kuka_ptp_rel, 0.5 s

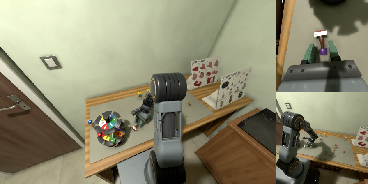R joints 16 24 126 29 57 27, 362 -6 44, -23 49 -84, 90 43 0, 38. Torso joints 489. Base. Camera 18 136 674, 70 -27 -66, -37 -93 0

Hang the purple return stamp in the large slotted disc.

PTP_REL {A1 -0.06, A2 2.28, A3 -0.08, A4 0.75, A5 -1.87, A6 -1.24}
GRIP(0.0)
